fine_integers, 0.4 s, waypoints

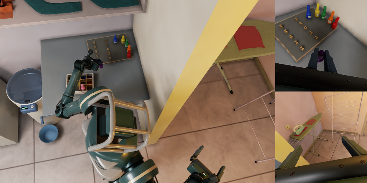R 353 -315 485, 91 24 -33, 24 -97 -5, 110. L 225 578 143, 70 25 -67, 33 -94 0, 16. Base. Camera -42 -220 1433, 27 33 -91, 85 -52 6
35288,-31513,48480,-24145,-2492,-16963,11000,22516,57777,14344,-27092,-4538,-12091,1609,0,0,0

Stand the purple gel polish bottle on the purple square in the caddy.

35301,-31540,48482,-24143,-2493,-16964,11000,12458,56369,13144,-27191,-4362,-12156,1029,-16,26,0
